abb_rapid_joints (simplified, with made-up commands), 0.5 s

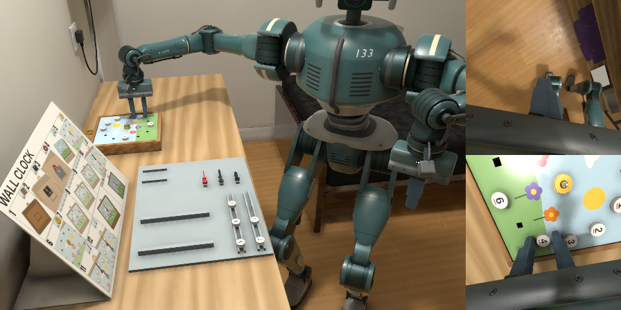R joints 105 117 -103 91 -97 91 -62, 193 -661 51, -1 0 -100, 60 -80 0, 28. L joints 96 59 -86 111 97 -97 -132, 421 260 148, -1 0 -100, -8 -100 0, 0. Torso joints 320. Base. Camera 1197 288 690, -74 -43 -52, -48 87 -3
T_ROB_R: MoveAbsJ [105.5,117.0,-103.2,91.0,-97.4,91.1,-62.0], v10, fine, tool0;
T_ROB_R: g_MoveTo 27.5;
T_ROB_L: MoveAbsJ [96.3,58.9,-86.3,110.9,96.8,-97.4,-132.1], v10, fine, tool0;
T_ROB_L: g_MoveTo 0.0;
Set_torso [320.0];
Set_base [0.0,0.0,0.0];

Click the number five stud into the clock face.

T_ROB_R: MoveAbsJ [106.7,116.9,-100.7,91.8,-97.8,94.9,-61.5], v20, fine, tool0;
T_ROB_R: g_MoveTo 31.0;
T_ROB_L: MoveAbsJ [96.2,59.0,-86.4,110.9,96.6,-97.3,-132.1], v10, fine, tool0;
